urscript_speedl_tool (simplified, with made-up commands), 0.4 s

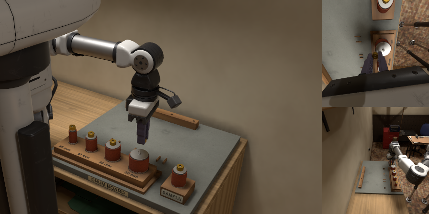R -13 518 820, 0 100 1, -29 0 -96, 16. Base. Camera 1455, 3 46 89, 100 -7 0

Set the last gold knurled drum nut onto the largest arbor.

speedl(in_tool([-0.002, 0.049, 0.021, 0.01, -0.01, -1.07]), a=5)
rq_move(232)
set_base([0.000, 0.000, 0.000])
